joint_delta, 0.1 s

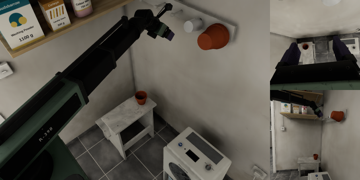R joints 71 147 143 -13 -50 21, 284 -776 1252, 5 -67 -74, -100 -6 -2, 83. Torso joints 918. Base. Camera -378 -124 1878, 56 -37 -74, -63 -77 -9

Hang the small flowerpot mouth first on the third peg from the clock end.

R466493493492532508500
